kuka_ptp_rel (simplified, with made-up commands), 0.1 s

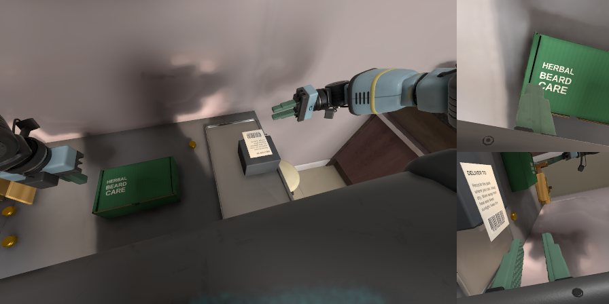R joints 114 52 -133 69 -163 -73 145, 535 -281 956, 4 98 -21, 1 21 98, 25. L joints 115 66 -100 122 81 -79 58, 436 303 953, 14 0 -99, 0 -100 0, 0. Torso joints 451. Base. Head -14 56. Camera 158 -20 1353, 55 -14 -83, -25 -97 0

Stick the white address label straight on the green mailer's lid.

R: PTP_REL {A1 -0.02, A2 -0.07, A3 0.01, A4 -0.06, A5 0.02, A6 0.00, A7 0.03}
L: PTP_REL {A1 -0.02, A2 0.00, A3 -0.01, A4 -0.09, A5 0.01, A6 0.04, A7 -0.08}
SET_base({forward 1.5, left -4.3, turn_left 0.01})
